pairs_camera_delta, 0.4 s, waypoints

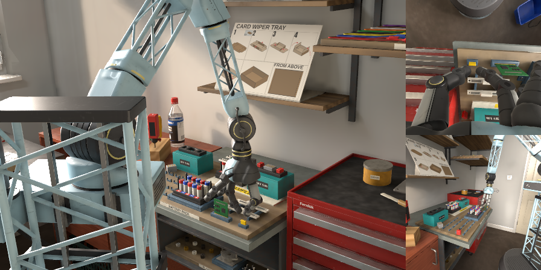R 127 235 1508, 4 95 31, -73 -18 66, 9, tips 0 -17 175, 30 125 157, 0 15 178, -30 122 159. Base. Camera 1633, -4 -95 -31

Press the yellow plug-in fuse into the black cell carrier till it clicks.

position x=+0 y=+5 z=+2 rotation rx=+0.0 ry=+0.1 rz=+0.0 grip=+1 thumb thumb_x=+0 thumb_y=+0 thumb_z=+0 index index_x=+0 index_y=+0 index_z=+0 middle middle_x=+0 middle_y=+0 middle_z=+0 ring ring_x=+0 ring_y=+4 ring_z=-4 | base forward=+0 left=+0 turn_left=+0.0
